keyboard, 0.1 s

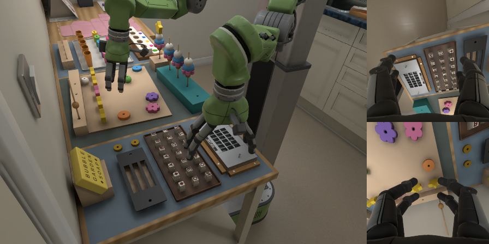R -208 436 721, -17 98 -5, 7 -4 -100, 40, tips 18 -28 146, 18 28 146, -18 28 146, -18 -28 146. L 95 429 431, 0 100 0, -99 0 -16, 126, tips 18 74 147, 18 -74 147, -18 -74 147, -18 74 147. Base. Camera 576, 1 64 77, 100 -2 0

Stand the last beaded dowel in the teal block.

R> a13 f5 s8 q4 j1 x1
